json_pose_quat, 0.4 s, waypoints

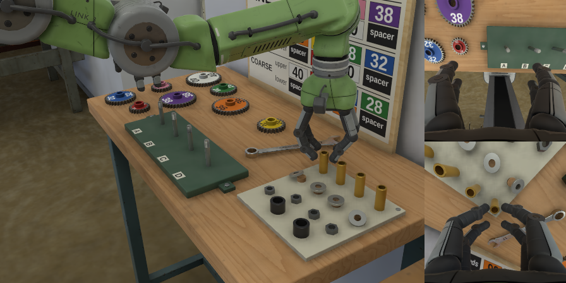R 601 -303 45, 0 0 -100, -64 77 0, 20, tips 18 -17 147, 18 18 146, -18 18 146, -18 -18 146. L 382 70 137, 0 0 -100, 0 -100 0, 126, tips 18 74 147, 18 -74 147, -18 -74 147, -18 74 147. Base. Camera 92 -864 466, 39 79 -47, 88 -47 -7
{"right": {"position": [0.601, -0.303, 0.045], "rotation": [0.001, -0.341, 0.940, 0.000], "gripper": 0.020, "thumb": [0.018, -0.017, 0.147], "index": [0.018, 0.018, 0.146], "middle": [-0.018, 0.018, 0.146], "ring": [-0.018, -0.018, 0.146]}, "left": {"position": [0.382, 0.070, 0.137], "rotation": [0.000, -1.000, 0.000, 0.001], "gripper": 0.126, "thumb": [0.018, 0.074, 0.147], "index": [0.018, -0.074, 0.147], "middle": [-0.018, -0.074, 0.147], "ring": [-0.018, 0.074, 0.147]}, "base": [0.000, 0.000, 0.000]}

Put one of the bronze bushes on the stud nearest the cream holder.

{"right": {"gripper": 0.000, "thumb": [0.018, -0.012, 0.146], "index": [0.018, 0.012, 0.145], "middle": [-0.018, 0.012, 0.145], "ring": [-0.018, -0.012, 0.145]}}
